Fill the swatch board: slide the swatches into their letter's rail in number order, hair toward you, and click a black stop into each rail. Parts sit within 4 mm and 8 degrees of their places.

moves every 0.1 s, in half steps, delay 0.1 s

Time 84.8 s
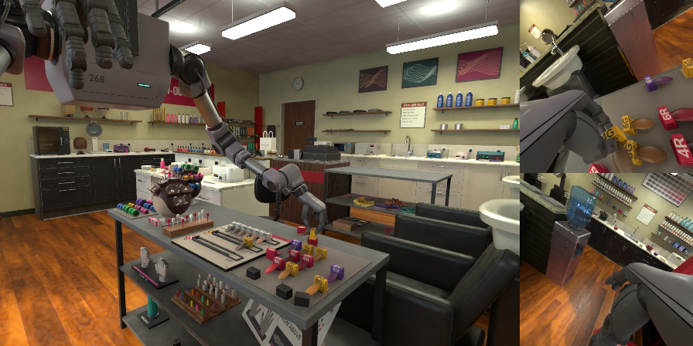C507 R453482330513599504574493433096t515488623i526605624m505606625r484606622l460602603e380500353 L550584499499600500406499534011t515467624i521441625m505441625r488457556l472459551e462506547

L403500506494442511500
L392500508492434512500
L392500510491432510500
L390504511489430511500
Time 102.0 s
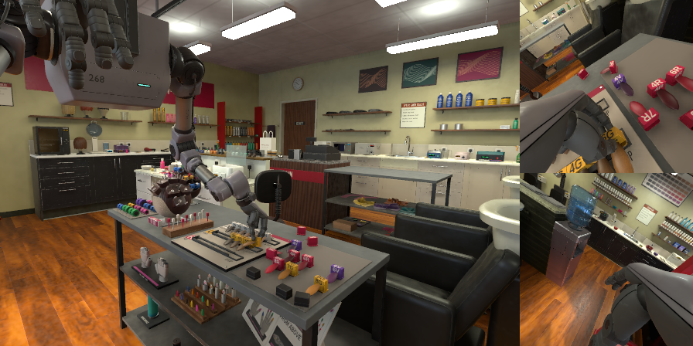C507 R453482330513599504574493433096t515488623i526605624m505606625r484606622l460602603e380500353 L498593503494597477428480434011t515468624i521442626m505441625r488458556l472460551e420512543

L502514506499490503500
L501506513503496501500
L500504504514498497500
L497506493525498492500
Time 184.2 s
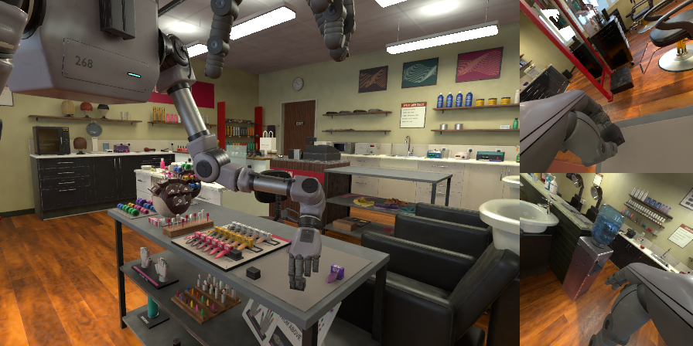C507 R501482316511599508592493461096t515488623i526605624m505606625r484606622l460602603e424500313 L525592427500600498535502594021t514472624i522437626m505436625r489460561l473462556e462523467

L462486605493518503500
L463496603493518503500r500499497l500499498
L462500605493518503500
L464500605494516502500
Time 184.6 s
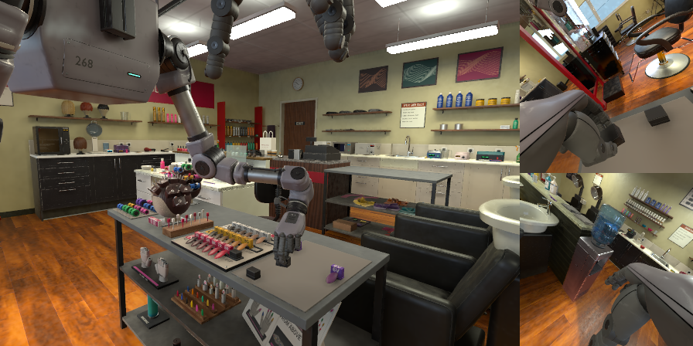C507 R501482316511599508592493461096t515488623i526605624m505606625r484606622l460602603e424500313 L517588449498600493547507588021t514472624i522437626m505436625r489460558l473462554e457521489

L463500603495516504500r500499499l500499498
L463500603493518505500
L465502602493518503500
L462502605494516502500r500499499l500499499
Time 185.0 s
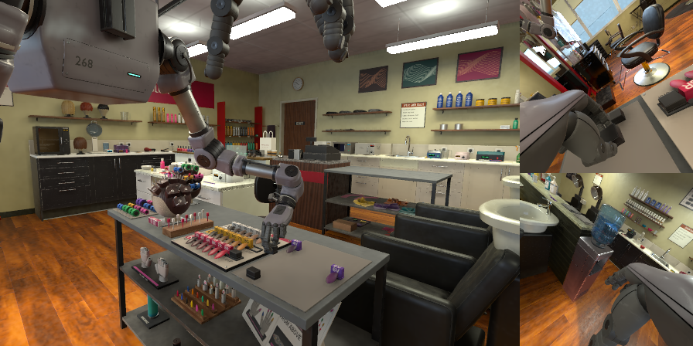C507 R501482316511599508592493461096t515488623i526605624m505606625r484606622l460602603e424500313 L509588471494599489557513581021t514472624i522437626m505436625r488458557l472461551e455515506

L464502600495516504500
L467504595495516504500
L473514577495514504500
L479526560497510503500
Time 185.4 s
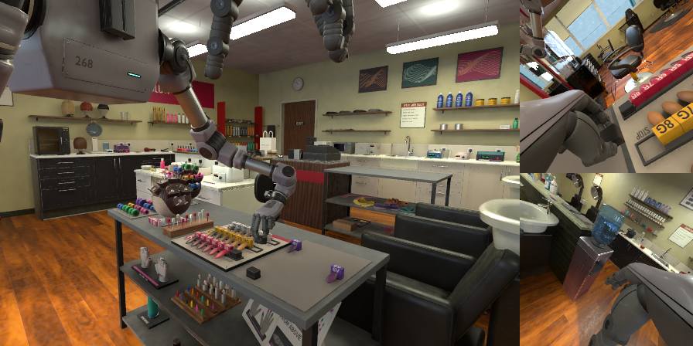C507 R501482316511599508592493461096t515488623i526605624m505606625r484606622l460602603e424500313 L501589493491598485566517573021t514472624i522437626m505436625r488457556l472460550e454507518

L488530530
L496528512500502500500
L497518503
L500510500
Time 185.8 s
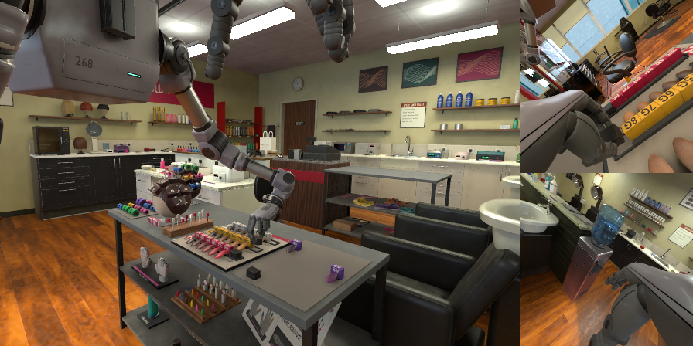C507 R501482316511599508592493461096t515488623i526605624m505606625r484606622l460602603e424500313 L498594502489598483569520569021t514472624i522437626m505436625r488457556l472460550e457508515

L500504500
hold
hold
L499506498504494499500t507462483
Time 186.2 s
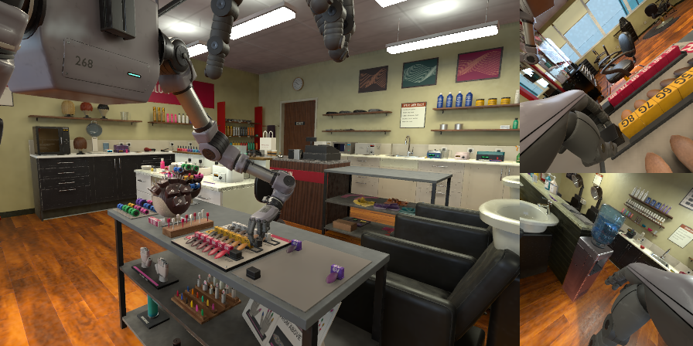C507 R501482316511599508592493461096t515488623i526605624m505606625r484606622l460602603e424500313 L498596502489598484569519569021t514472624i522437626m505436625r488457556l472460550e457509514

L497512499505488496500
L494512502
L496506506
L500504504
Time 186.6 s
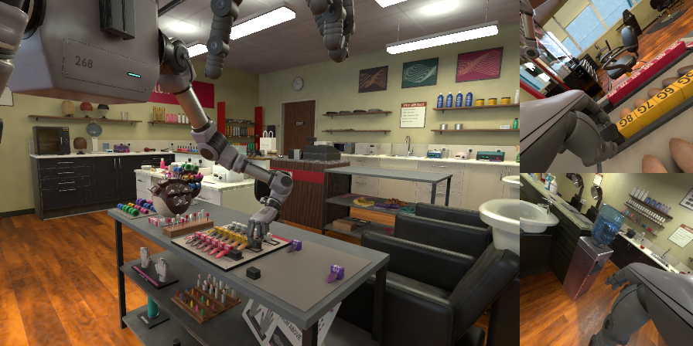C507 R501483316511599508592493461096t515488623i526605624m505606625r484606622l460602603e424500313 L497598502491599486566517573021t514472624i522437626m505436625r488457556l472460550e455509515

L504504505502500499500
L502506499511498496500
L499506496520498490500
L496508495521500487500
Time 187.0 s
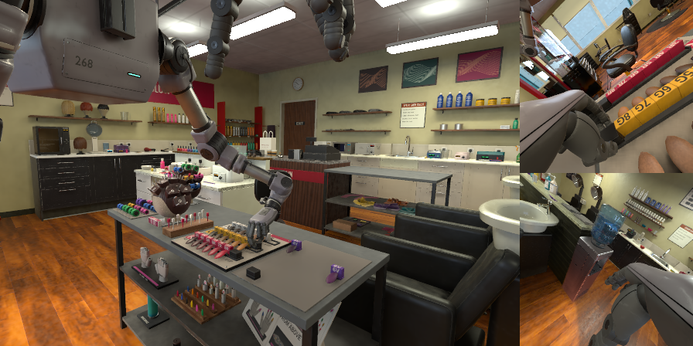C507 R501482316511599508592493461096t515488623i526605624m505606625r484606622l460602603e424500313 L497599502493599488566514574021t514472624i522436626m505436625r488457556l472460550e455509515

L498510494519500488500
L499512496
L499516498
L500516500502500499500
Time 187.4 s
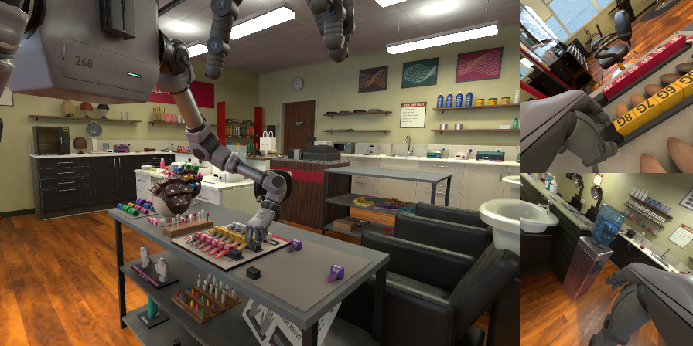C507 R501482316511599508592493461096t515488623i526605624m505606625r484606622l460602603e424500313 L497600501500600501566500575021t514472624i522436626m505436625r488457556l472460550e448509517

hold
hold
hold
L500508500
L500500500
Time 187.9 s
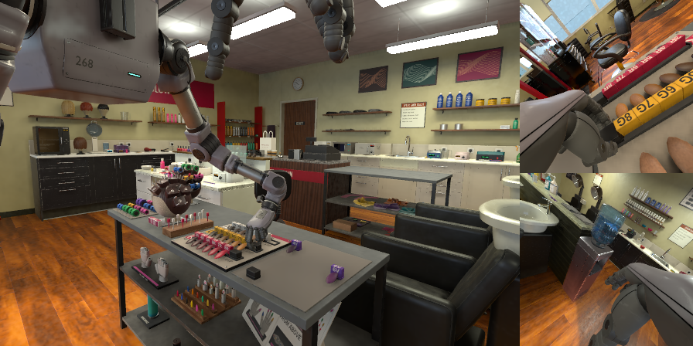C507 R501483316511599508592493461096t515488623i526605624m505606625r484606622l460602603e424500313 L497600501500600501566499575021t514471624i522436626m505436625r488457556l472460550e448510517

L500498500
L500498500
hold
L500498500
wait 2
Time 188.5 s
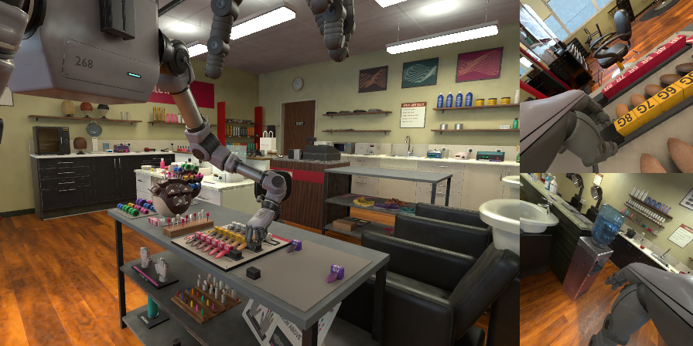C507 R501482316511599508592493461096t515488623i526605624m505606625r484606622l460602603e424500313 L497600501500600501566499575021t514472624i522436626m505436625r488457556l472460550e448509517

Lt502479494i499511497m500509497
L500500500t500499500i500501500m500501500
Lt500501500i500499500m500499500
L500498500
L501486502t500500499i500499500m500499500
L502474499i500499500m500499500
L500464489t500504499i500495499m500495499
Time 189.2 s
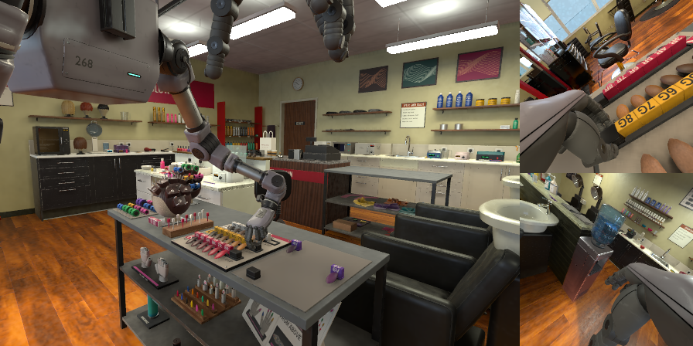C507 R501482316511599508592493461096t515488623i526605624m505606625r484606622l460602603e424500313 L497599501500600502566499575026t514475625i522434626m505434625r488457556l472460550e448509519

L499464475t501507500i501492499m500491499r500502505l500501504
L498476445498502501500t501507500i501491499m500491500r500501505l501503505
L498492419r500500506l501502506
L497498400498502501500i500498500m500499500r500501506l500501505
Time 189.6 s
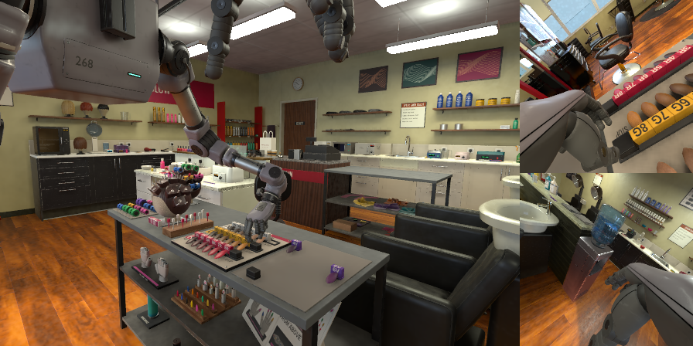C507 R501483316511599508592493461096t515488623i526605624m505606625r484606622l460602603e424500313 L497592496500600502567499575039t515480624i523427625m505426625r488459559l473461554e446507522

L497500396498504501500m500501500l500500504
L497500394r500501503
L498502391500502500500
L498510402500502500500t500499500r500500501
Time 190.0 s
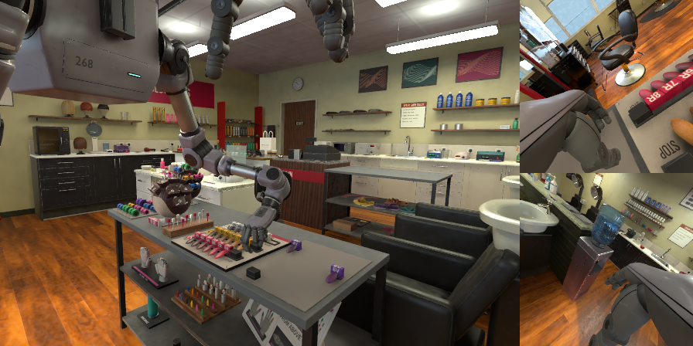C507 R501482316511599508592493461096t515488623i526605624m505606625r484606622l460602603e424500313 L496592474500600500568500573042t515482624i523425625m505425625r489460565l473462559e443517508

L499518415
L497522443500502500500
L498524467
L500518485
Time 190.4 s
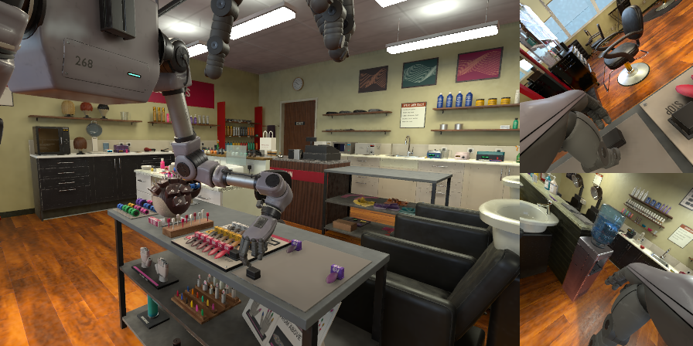C507 R501482316511599508592493461096t515488623i526605624m505606625r484606622l460602603e424500313 L496595456500600501569500572041t515481624i523425625m505425625r489460566l473462559e441524490

L500508496
L500504500
hold
hold
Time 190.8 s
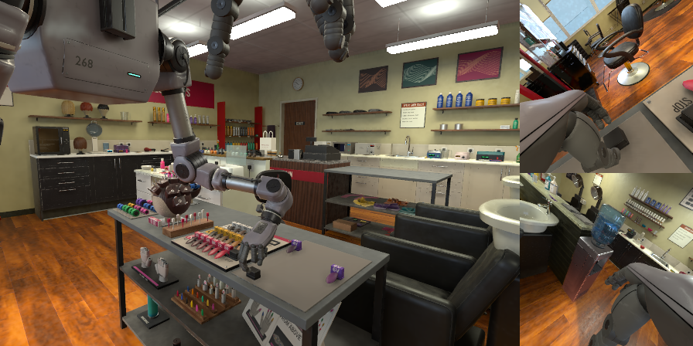C507 R501482316511599508592493461096t515488623i526605624m505606625r484606622l460602603e424500313 L496597454500600501569500572041t515481624i523425625m505425625r489460566l473462559e442525487

hold
L501512502498502501500t500497500i500503500m500503500
L499524503t500496500i500504500m500504500
L500522500500502500500i500504500m500504500
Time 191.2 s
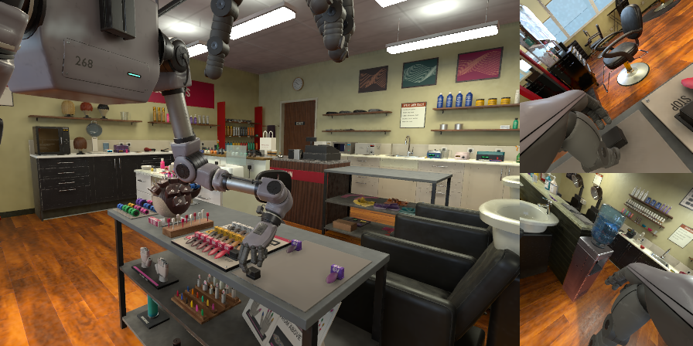C507 R501482316511599508592493461096t515488623i526605624m505606625r484606622l460602603e424500313 L496599454499600500570501571038t515480624i523426625m505427625r489460566l473462559e442525486

L500512500t500497500i500504500m500504500
L500506500t500497500i500504500m500504500
Lt500497500i500504500m500504500
Lt500497500i500504500m500504500
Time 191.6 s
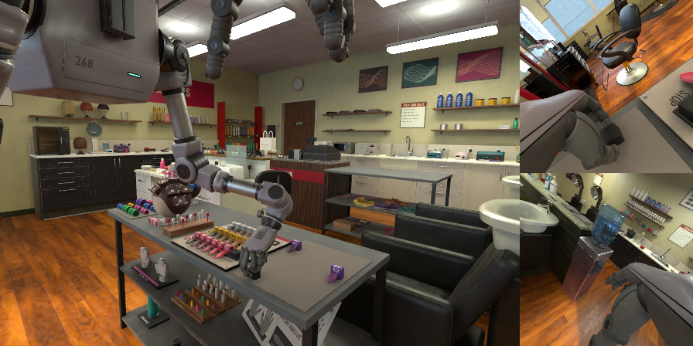C507 R501482316511599508592493461096t515488623i526605624m505606625r484606622l460602603e424500313 L496602454500600500571500571029t515476624i522432625m505432625r489460566l473462559e443526485

Lt500497500i500504500m500504500
Lt500497500i500504500m500504500
L498498501t499500500i500499500m500499500
L500484504500496500500t501486496i500506498m500505497r500500499l500500499
L504470509500488500500t503472491i499513496m500512495r500500497l500500497
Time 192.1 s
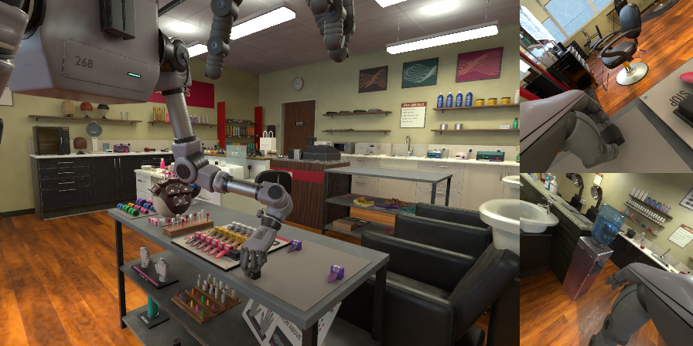C507 R501482316511599508592493461096t515488623i526605624m505606625r484606622l460602603e424500313 L495602454500600500571500571025t515475624i522435625m505435625r489460566l473462559e443526485

L510454524502470499500t504464485i499518493m500517492
L511446534502452499500r500500497
L511454545503438501500t504466485i498519493m500518492r500500497l500500498
L514470551503430501500t505466485l500500498
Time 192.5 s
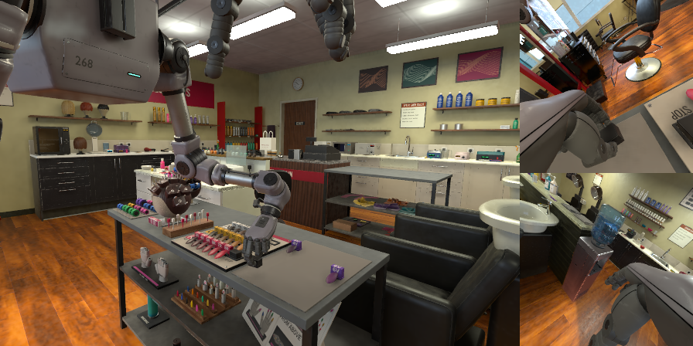C507 R501482316511599508592493461096t515488623i526605624m505606625r484606622l460602603e424500313 L497593458500600501554499584021t514471624i522435625m505435624r489460563l473462556e439522498

L516486552504426499500r500500497l500500498
L517496554504424499500r500499497l500499498
L517500554503426501500
L519500553503426501500r500499497l500499498
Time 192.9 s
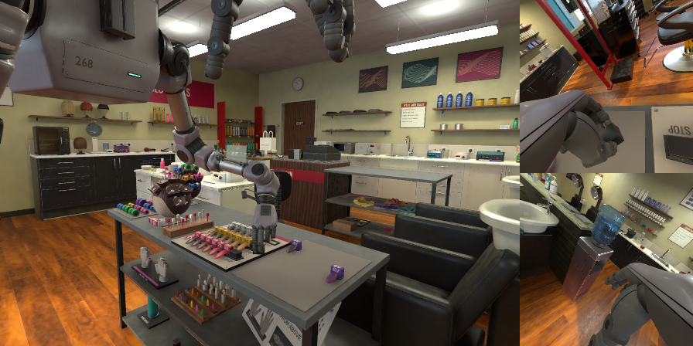C507 R501482316511599508592493461096t515488623i526605624m505606625r484606622l460602603e424500313 L500588469498600504503496600021t514471624i522435625m505435625r489459559l473462554e434511518

L519500553503424501500
L517502554503424501500
L518502555503426501500r500499499l500499499
L518502557503424503500
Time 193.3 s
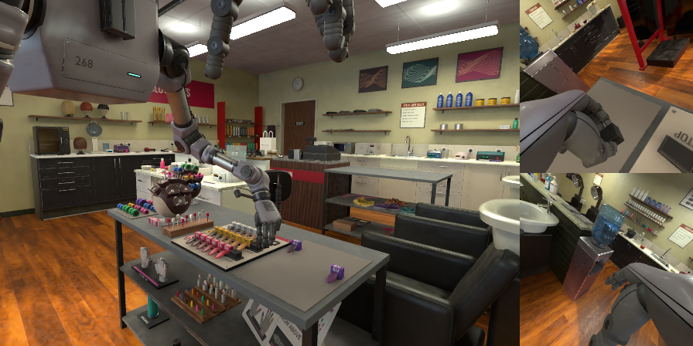C507 R501482316511599508592493461096t515488623i526605624m505606625r484606622l460602603e424500313 L504588480493600504451493587021t514471624i522435625m505435625r488459556l473461552e429503527

L518500555503426503500
L519500553503426501500
L518502555503424501500
L516502556501426504500
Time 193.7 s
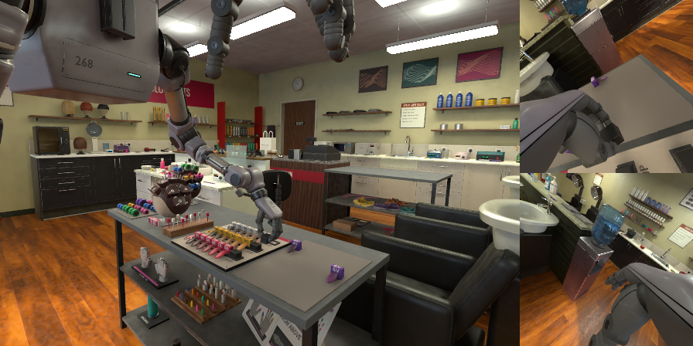C507 R501482316511599508592493461096t515488623i526605624m505606625r484606622l460602603e424500313 L507588492489599500413490548021t514471624i522435625m505435625r488458556l472460551e424500529

L518502555501426504500
L518502557501424502500
L518502555501424502500
L516502556500426504500
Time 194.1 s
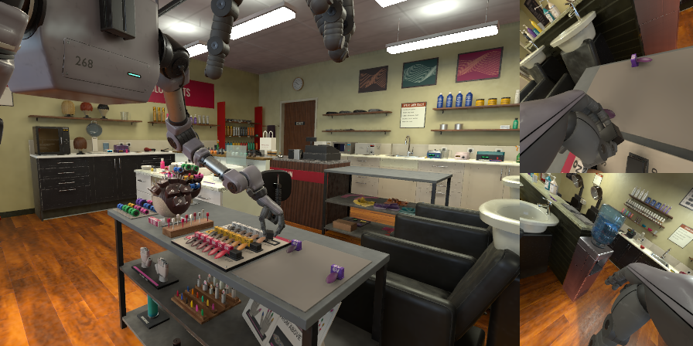C507 R501482316511599508592493461096t515488623i526605624m505606625r484606622l460602603e424500313 L511588503488599493401487495021t514471624i522435625m505435625r488458556l472460551e423501529

L518502555499426503500
L516504552501432502500
L511516543501442502500
L508526531498458501500
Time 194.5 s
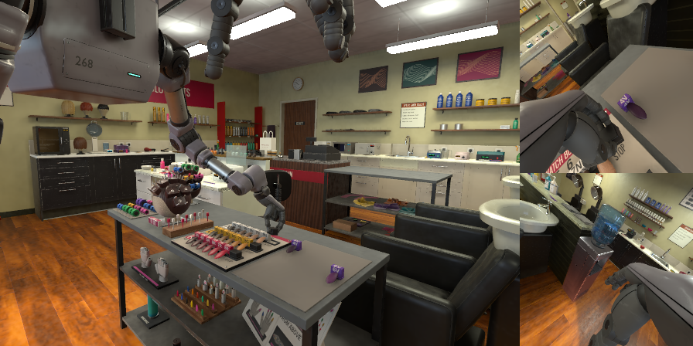C507 R501482316511599508592493461096t515488623i526605624m505606625r484606622l460602603e424500313 L514589515491599486418485445021t514471624i522435625m505435625r488458556l472460551e426502528

L503530518500476500500t506466485r500499500l500499499
L501528508501490502500
L501520502
L501510502
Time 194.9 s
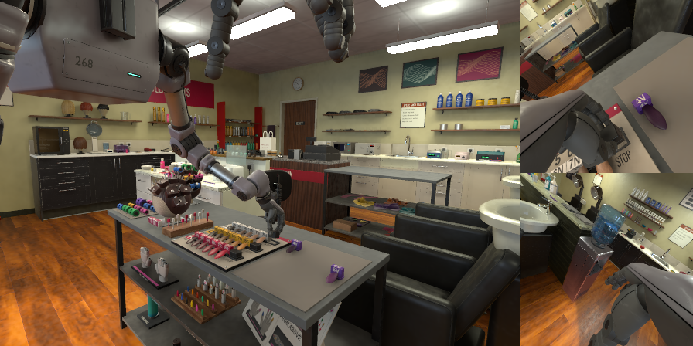C507 R501482316511599508592493461096t515488623i526605624m505606625r484606622l460602603e424500313 L515594519493598483431483429021t515471624i522435625m505436625r488457556l472460551e428507523

L501502502502500499500
hold
hold
L500508500496506501500
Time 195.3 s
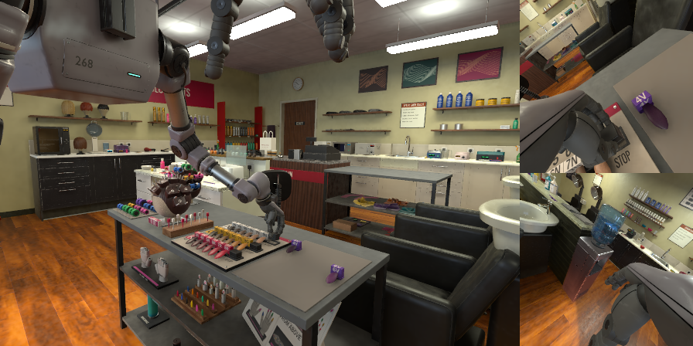C507 R501482316511599508592493461096t515488623i526605624m505606625r484606622l460602603e424500313 L516596519493598484431484429021t516471624i522435625m505436624r488457556l472459550e428508521

L498516501494510502500
L498514505496508501500
L498508505
L500504506
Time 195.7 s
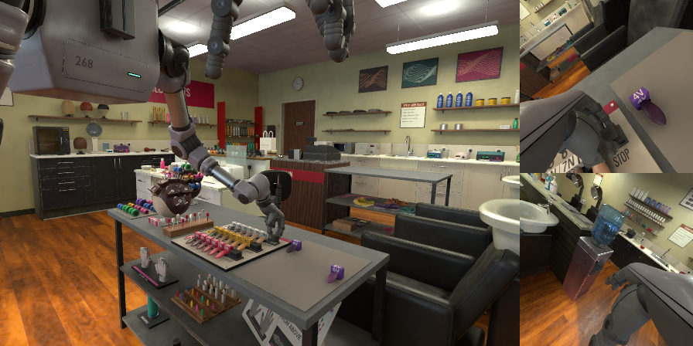C507 R501482316511599508592493461096t515488623i526605624m505606625r484606622l460602603e424500313 L515598519491598482428481433021t516471624i522435625m505436624r488457556l472459550e429508521

L502504506502500499500
L502504499511500496500
L499504496520500490500
L498508494522500489500
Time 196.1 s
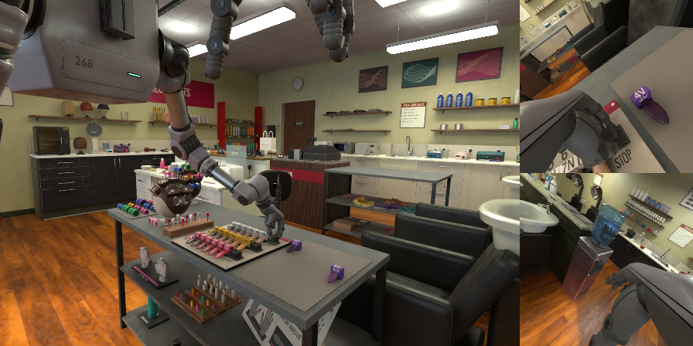C507 R501482316511599508592493461096t515488623i526605624m505606625r484606622l460602603e424500313 L515599520492599485428484433021t516472624i522436625m505437624r488457556l472459550e428509520

L498510494520500490500
L499514496512498493500t504464484m500515493
L499518496
L499518498
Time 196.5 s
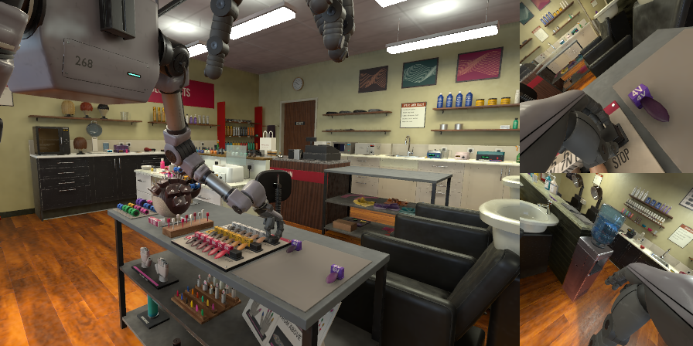C507 R501482316511599508592493461096t515488623i526605624m505606625r484606622l460602603e424500313 L515600519499600498427498431021t516473624i522437624m505438624r488457556l472459550e425514514

hold
hold
L497508499
L497500499
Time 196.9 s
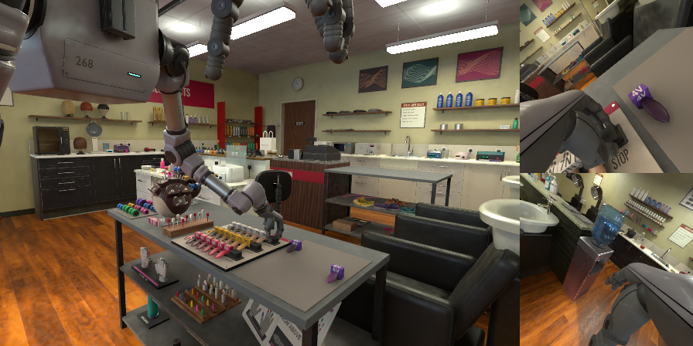C507 R501483316511599508592493461096t515488623i526605624m505606625r484606622l460602603e424500313 L515600519499600498428498431021t515473624i522437624m505438623r488457556l472459550e425514513

L499498498
L499498498
Lt504464485m500516493
L500498500
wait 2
L500500500t501481494i499509497m500509496
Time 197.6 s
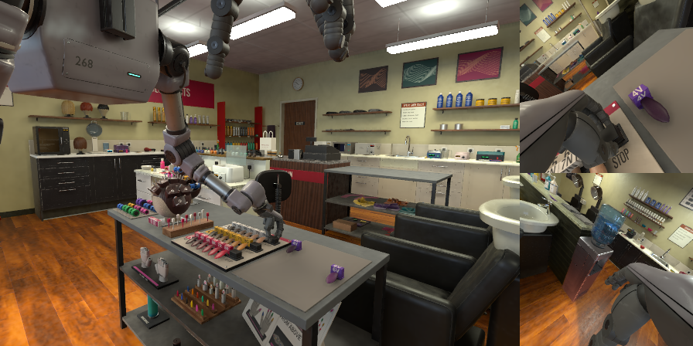C507 R501482316511599508592493461096t515488623i526605624m505606625r484606622l460602603e424500313 L515600519499600498428498431021t516473624i522436625m505437624r488457556l472459550e425514514

Lt500501500i500501500m500501500
Li500499500m500499500
L500496500
L499482498t500499500i500499500m500499500
L499462498t500500499i500499500m500499500
L500438500t500505500i500496500m500495500
